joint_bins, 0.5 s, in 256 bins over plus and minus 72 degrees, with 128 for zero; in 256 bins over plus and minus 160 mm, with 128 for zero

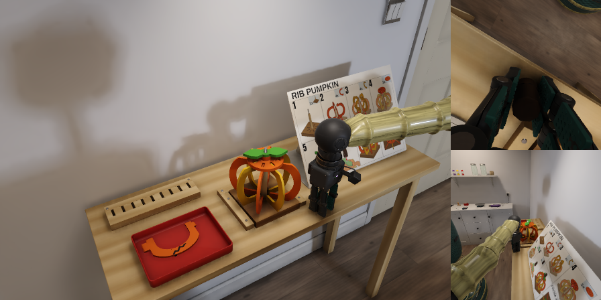R joints 105 48 80 115 100 87 -123, 657 -158 22, -1 0 -100, -16 99 0, 26. Torso joints 440. Camera 194 457 730, 69 -44 -58, -56 -83 -3

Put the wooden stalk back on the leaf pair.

138 125 136 123 141 139 107 0 128
